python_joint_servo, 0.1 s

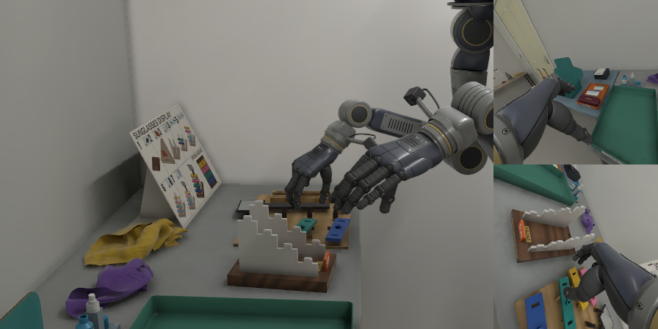R joints 19 6 -19 104 9 -69 -26, 490 -185 929, 11 -14 -98, 91 41 5, 61, tips 15 9 124, 24 85 125, 6 84 125, -10 40 66, -21 39 59. L joints 14 17 17 117 14 -75 7, 512 352 1100, 46 -15 -87, -80 -49 -34, 96, tips 15 12 123, 21 -106 124, 4 -106 125, -13 -107 122, -28 -104 102. Torso joints 692. Base. Camera 791 1337 1438, -10 -96 -26, -99 11 -4
right.servo_j([0.328, 0.108, -0.335, 1.808, 0.164, -1.209, -0.458])
right.gripper.move(0.061)
right.move_thumb(0.015, 0.009, 0.124)
right.move_index(0.024, 0.085, 0.125)
right.move_middle(0.006, 0.084, 0.125)
right.move_ring(-0.010, 0.040, 0.066)
right.move_little(-0.021, 0.039, 0.059)
left.servo_j([0.245, 0.290, 0.289, 2.038, 0.244, -1.309, 0.117])
left.gripper.move(0.096)
left.move_thumb(0.015, 0.012, 0.123)
left.move_index(0.021, -0.106, 0.124)
left.move_middle(0.004, -0.106, 0.125)
left.move_ring(-0.013, -0.107, 0.122)
left.move_little(-0.028, -0.104, 0.102)
torso.move(0.692)
base.move(0.000, 0.000, 0.000)

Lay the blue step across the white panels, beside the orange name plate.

right.servo_j([0.333, 0.029, -0.317, 1.836, 0.073, -1.167, -0.316])
right.gripper.move(0.060)
right.move_index(0.024, 0.084, 0.125)
